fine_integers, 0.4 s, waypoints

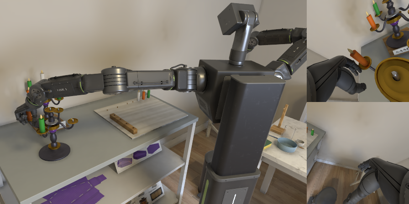R 482 -300 1184, 0 0 -100, 100 0 0, 81, tips 13 -10 103, 18 89 104, 3 90 105, -11 90 102, -24 88 86. L 164 853 999, 0 1 -100, -51 -86 -1, 28, tips 12 -19 105, 20 -59 106, 5 -60 106, -8 -34 56, -18 -33 50. Base. Camera -803 595 1543, 87 -25 -42, -24 -97 9
48206,-29955,118369,-22208,-22209,31,8060,1254,-1035,10329,1775,8899,10427,331,8962,10528,-1055,8990,10218,-2367,8784,8576,16410,85259,99932,-30225,8317,12,2800,1233,-1901,10470,2000,-5943,10559,522,-5980,10576,-801,-3358,5562,-1787,-3293,5002,0,0,0

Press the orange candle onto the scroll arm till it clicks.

48191,-29959,118375,-22207,-22207,33,8060,1252,-1034,10329,1776,8898,10428,330,8961,10528,-1056,8989,10218,-2368,8783,8577,16679,85274,99913,-30224,8324,7,2821,1243,-1859,10490,2016,-6005,10562,520,-5974,10579,-807,-3397,5498,-1748,-3331,4990,7,2,-3
